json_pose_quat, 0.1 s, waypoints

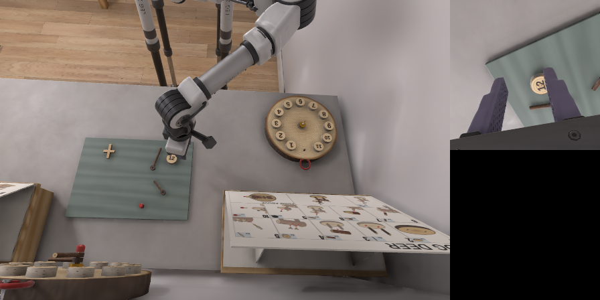R 680 0 873, -1 0 -100, 96 -27 -1, 41. Base. Camera 970 70 1558, -38 7 -92, 5 100 5
{"arm": {"position": [0.680, 0.000, 0.873], "rotation": [0.002, -0.796, -0.605, 0.003], "gripper": 0.041}, "base": [0.000, 0.000, 0.000]}

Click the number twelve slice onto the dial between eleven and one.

{"arm": {"position": [0.682, -0.049, 0.840], "rotation": [0.002, -0.833, -0.553, 0.004]}}
